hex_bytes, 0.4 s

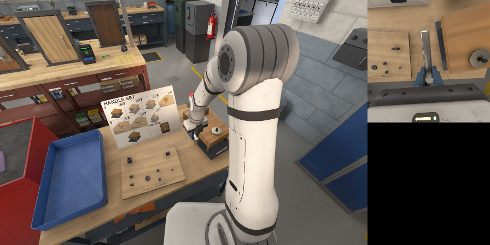R 56 611 475, -1 100 0, 90 1 43, 17. Base. Camera 779, 0 73 68, 100 0 0

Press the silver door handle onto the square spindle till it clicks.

8DBC3365B8018096E9FFF800800800
